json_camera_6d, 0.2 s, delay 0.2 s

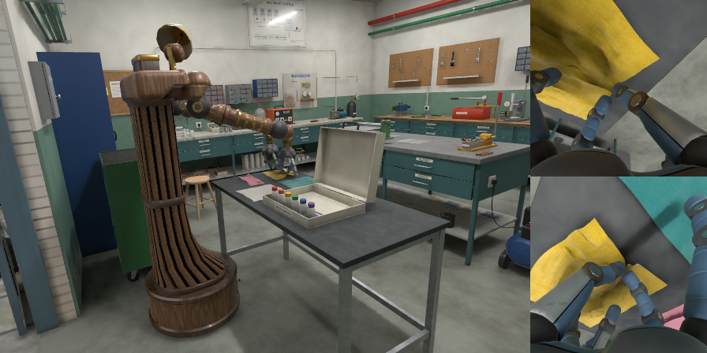R 164 -35 2242, 5 97 25, -92 15 -37, 0, tips 0 2 176, 116 0 177, 0 21 175, -116 0 176. L 48 -74 2408, 6 97 25, -94 14 -31, 11, tips 0 1 180, 143 0 160, 0 -29 179, -143 0 160. Base. Camera 590, -5 -97 -26
{"right": {"position": [0.164, -0.035, 2.242], "rotation": [0.396, 0.212, -0.893, -0.917, 0.147, -0.371], "gripper": 0.000, "thumb": [0.000, 0.002, 0.176], "index": [0.116, 0.000, 0.177], "middle": [0.000, 0.021, 0.175], "ring": [-0.116, 0.000, 0.176]}, "left": {"position": [0.048, -0.074, 2.408], "rotation": [0.330, 0.223, -0.917, -0.942, 0.136, -0.306], "gripper": 0.011, "thumb": [0.000, 0.001, 0.180], "index": [0.143, 0.000, 0.160], "middle": [0.000, -0.029, 0.179], "ring": [-0.143, 0.000, 0.160]}, "base": [0.000, 0.000, 0.000]}

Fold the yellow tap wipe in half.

{"right": {"position": [0.164, -0.035, 2.241], "rotation": [0.396, 0.212, -0.893, -0.917, 0.147, -0.372], "gripper": 0.000, "thumb": [0.000, 0.016, 0.165], "index": [0.115, 0.000, 0.177], "middle": [0.000, 0.000, 0.163], "ring": [-0.116, 0.000, 0.176]}, "left": {"position": [0.048, -0.074, 2.407], "rotation": [0.330, 0.223, -0.917, -0.942, 0.135, -0.306], "gripper": 0.009, "thumb": [0.000, 0.006, 0.179], "index": [0.146, 0.000, 0.157], "middle": [0.000, -0.022, 0.179], "ring": [-0.146, 0.000, 0.157]}, "base": [0.000, 0.000, 0.000]}
